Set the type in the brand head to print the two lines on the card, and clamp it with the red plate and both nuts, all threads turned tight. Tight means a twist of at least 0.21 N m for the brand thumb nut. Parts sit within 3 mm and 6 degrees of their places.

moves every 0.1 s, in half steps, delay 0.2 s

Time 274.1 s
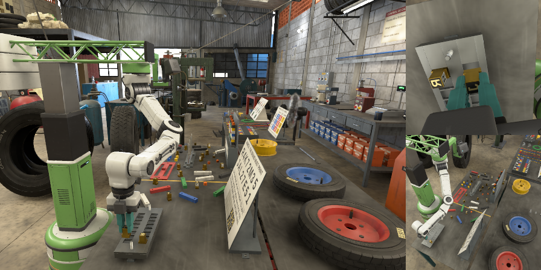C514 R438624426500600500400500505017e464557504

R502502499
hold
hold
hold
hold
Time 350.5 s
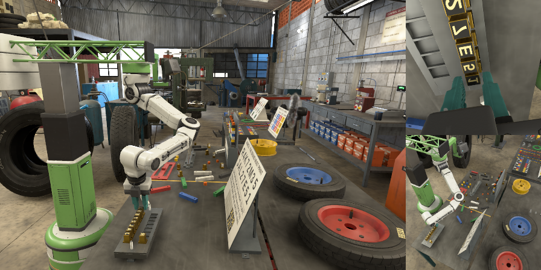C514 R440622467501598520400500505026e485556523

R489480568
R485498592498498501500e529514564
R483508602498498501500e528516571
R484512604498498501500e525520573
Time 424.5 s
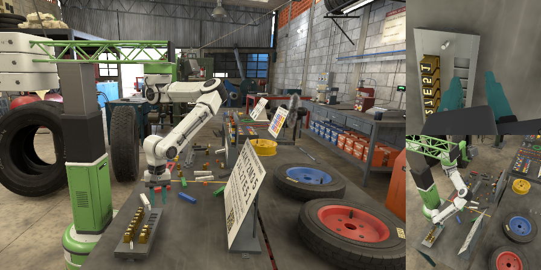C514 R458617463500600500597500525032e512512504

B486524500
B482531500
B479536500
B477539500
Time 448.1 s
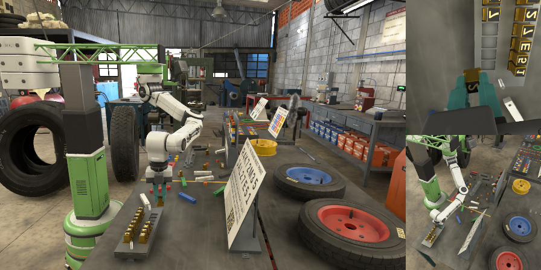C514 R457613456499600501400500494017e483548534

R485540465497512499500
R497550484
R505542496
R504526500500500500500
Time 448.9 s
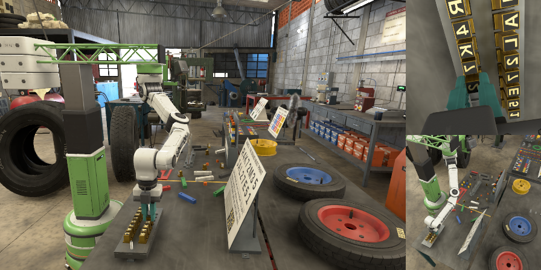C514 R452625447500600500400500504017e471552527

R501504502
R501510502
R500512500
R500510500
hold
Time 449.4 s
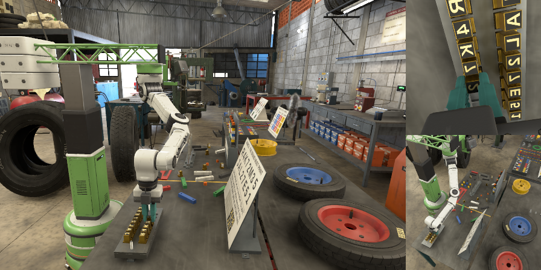C514 R452627448500600500400500504017e470553527

hold
R500502500500500500510
R500502500500500500509
hold
hold
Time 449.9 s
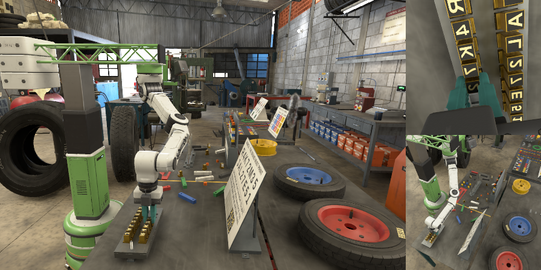C514 R452627448500600500400500504018e470553527

hold
hold
R500492500
R500480500
R503464505499498498506
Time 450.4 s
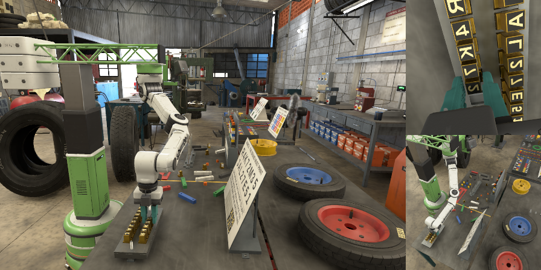C514 R452627448500600500400500504026e470553527

R503448514500494500500e532478511
R510448533500486500500
R516462559500474500500
R523480587500460500500
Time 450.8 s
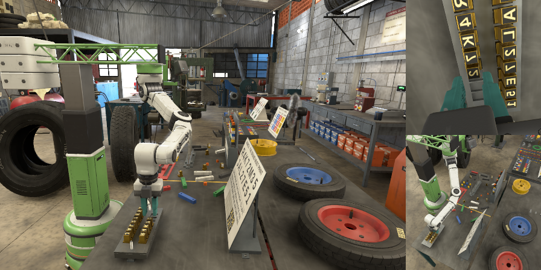C514 R453618451500600500400500499028e477549530

R530494610501448502500e580528590
R532502625501442502500e576534605
R535504630503440501500e566536612
R533502631503440501500e555538616
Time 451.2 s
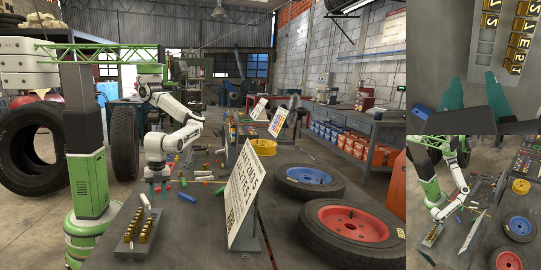C514 R459615473500600499406500465032e494555548

R532502629503440501500e544538621
R532504629500440500500e532538625
R534504628502440499500e521538630
R533504626503442501500e513534630
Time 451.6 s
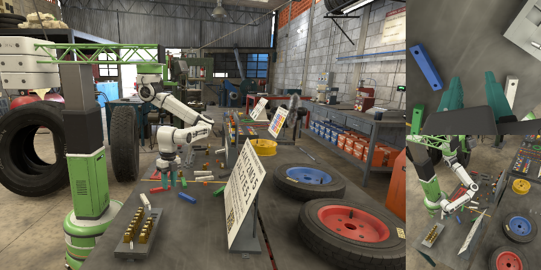C514 R466616500500600499431500428032e503563574

R530504621501444502500e517504625
R530504621501444502500e512494628
R533502626503442501500e492504638
R534502628503440501500e472516647
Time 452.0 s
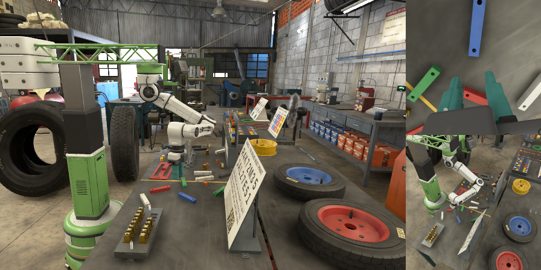C514 R473616527500600499466499406032e507565602

R534502628502440499500e458514650
R534504628502440499500e447504651
R533504631501440502500e431496650
R533504631501440502500e418490645
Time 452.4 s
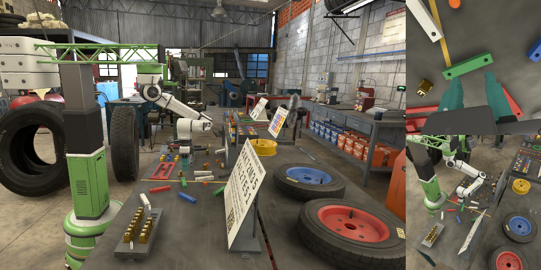C514 R480617554501600499509499400032e498568634

R534502628502440499500e407484633
R533502626502442499500e396480620
R530502621501444502500e393478604
R531502618500444500500e391478587
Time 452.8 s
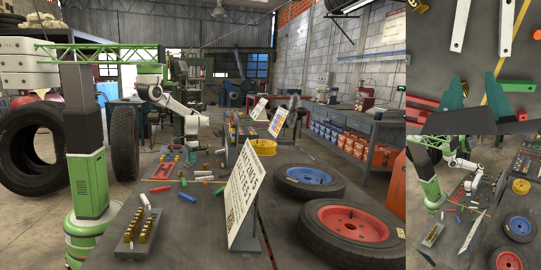C514 R487618582500600500551500414032e478565664

R533502622502444499500e389478574
R533504626500442500500e390478561
R532504629500442500500
R532504629500442500500
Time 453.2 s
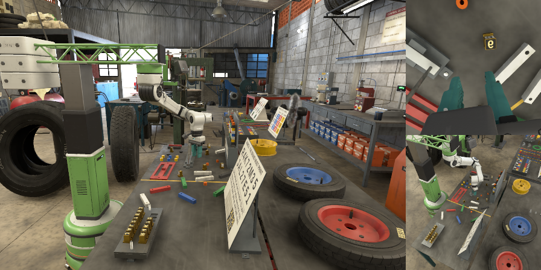C514 R494618608500600499582500443032e454560681

R533506626500442500500
R533508626500440500500e436490514
R533508626502440499500
R532508625502444499500
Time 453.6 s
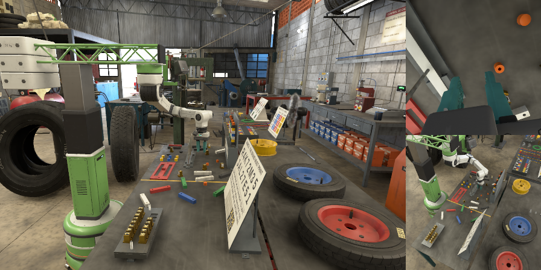C514 R501620635500600499599500484032e435558686

R531508618500448500500
R529512608500452500500
R525518597502456499500
R518520573502466499500
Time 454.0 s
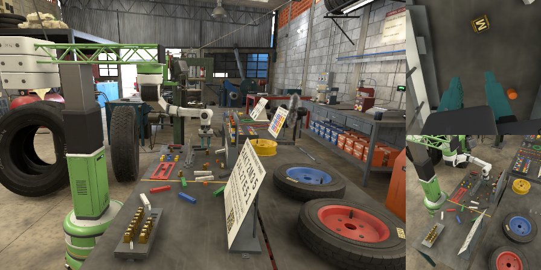C514 R508622661500600499597500523032e429558686

R512520543502478499500
R506514517502490499500
R502506504
hold
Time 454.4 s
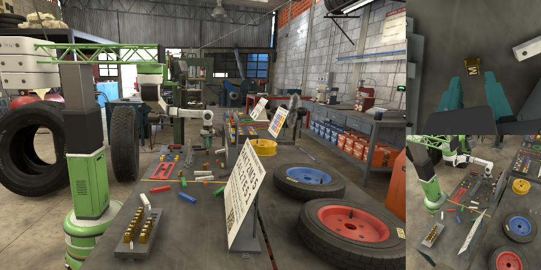C514 R511626672500600500591500541032e429561685

R500500500500500500500
hold
hold
hold
R497514499500504500500
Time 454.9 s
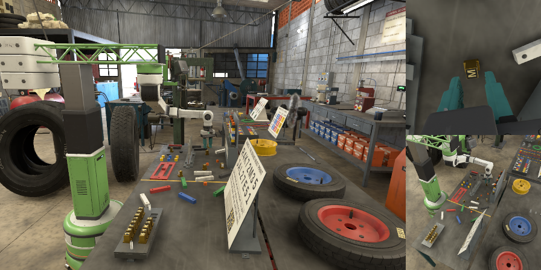C514 R511626672500600500591500541032e429561685

R497532499500508500500
R498536501
R498532501500502500468
R500522500
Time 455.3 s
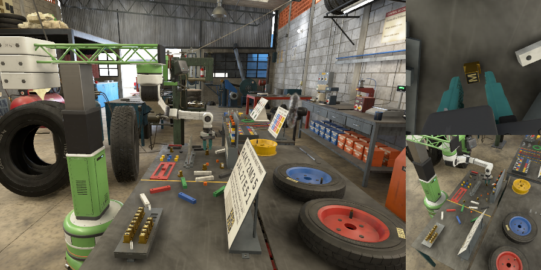C514 R510631672500600500593500538032e429563684

R500512500
R500504500
hold
hold
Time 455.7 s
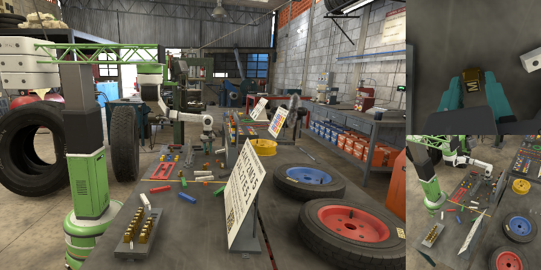C514 R510635672500600500593500537025e429565683

hold
hold
hold
R500488500
R499472498
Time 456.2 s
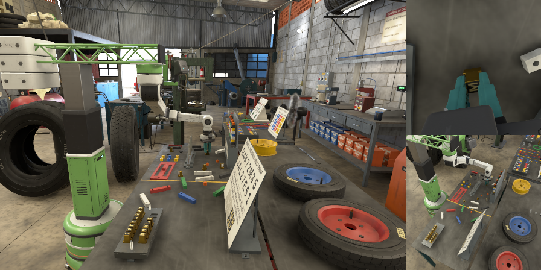C514 R510635672500600500593500538017e429565683

R496454491500506500500
R494442478500514500500e499470516
R489450454500526500500e500472513
R482464431501536502500e502482508
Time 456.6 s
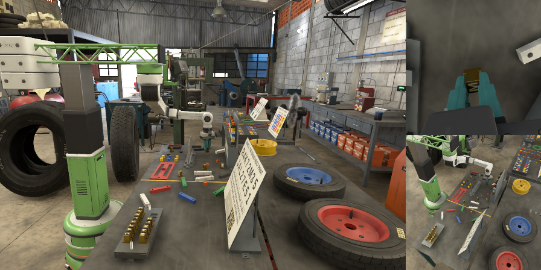C514 R510626670501600500594500533017e428561685

R474478401501546502500e508494503
R469486384500550500500e515500499
R467490374498554501500e528502498
R467490374498556501500e542502495
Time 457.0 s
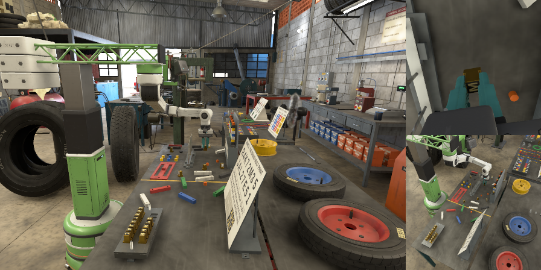C514 R505621650501600501600499502017e430559686

R466492372500558500500e556504492
R466492372500558500500e571508485
R466492372498560501500e583512475
R467492374498560501500e595512467
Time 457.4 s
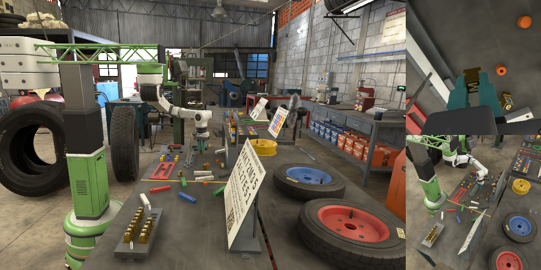C514 R497619623501600501592500460017e441560684

R467494378500556500500
R469494382500554500500
R468494380500556500500
R468494375500558500500e617522407
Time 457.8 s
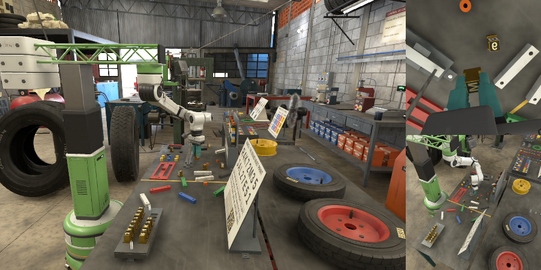C514 R490618597500600500566500425017e463564675

R466494372498560501500e615518390
R466494372498560501500e606516376
R466494372500560500500e596514364
R467494374500558500500e582508355
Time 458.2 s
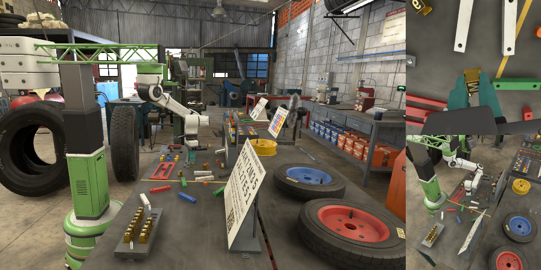C514 R483617570500600500528500404017e487568652

R464496373500558500500e576490351
R466496372498560501500e572466347
R468494371498560501500e554462347
R467492374497560499500e530472352
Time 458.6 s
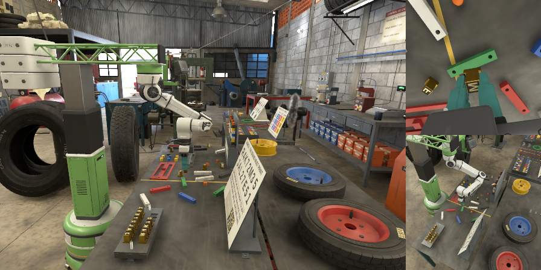C514 R476616542500600501484501401017e505566619

R467494378497558499500e512478361
R470494381498554501500e500478369
R470494379500556500500e490474371
R470494375499558498500e479470372
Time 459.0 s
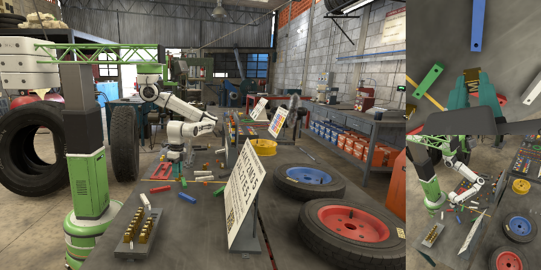C514 R469615516500600501444500417017e508560588

R469494373497560499500e470468375
R470494372498560501500e461466381
R468494371498560501500
R470492370497558499500
